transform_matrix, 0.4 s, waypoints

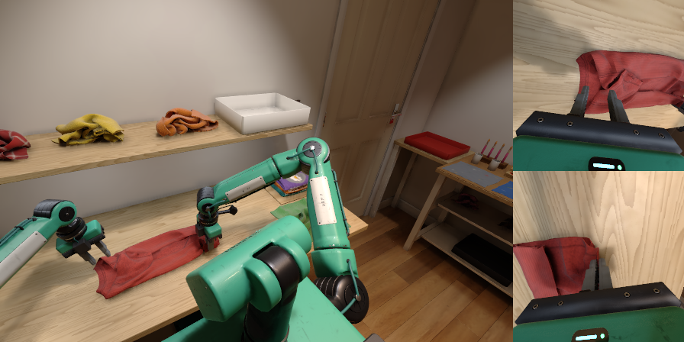R 517 -104 27, 0 -1 -100, -100 -1 0, 4. L 599 233 83, -1 -28 -96, -3 -96 28, 34. Base. Camera -118 170 757, 70 -51 -51, -56 -83 7
right matrix: 0.007 -1.000 -0.003 0.517 -1.000 -0.007 -0.006 -0.104 0.006 0.003 -1.000 0.027; gripper: 0.004
left matrix: 0.999 -0.031 -0.011 0.599 -0.033 -0.958 -0.284 0.233 -0.001 0.284 -0.959 0.083; gripper: 0.034
base: 0.000 0.000 0.000

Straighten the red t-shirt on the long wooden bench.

right matrix: 0.067 -0.997 0.035 0.515 -0.998 -0.067 -0.001 -0.106 0.003 -0.035 -0.999 0.034; gripper: 0.006
left matrix: 0.999 -0.031 -0.010 0.599 -0.033 -0.958 -0.284 0.233 -0.001 0.284 -0.959 0.083
